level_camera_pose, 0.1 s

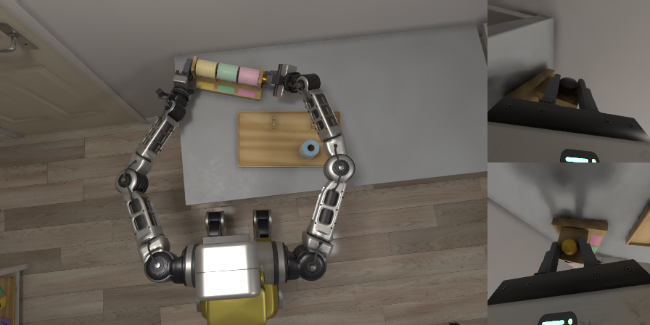R 83 1035 488, -57 71 41, -18 38 -91, 37. L -212 1038 547, 19 24 95, 5 -97 23, 33. Base. Camera 1905, -1 99 16, 100 1 0
R521759372443571541482538409037 L447759387519524595505403523033 B500500500

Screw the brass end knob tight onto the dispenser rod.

R521759372446563555484557419042 L447759387518541589508409540000
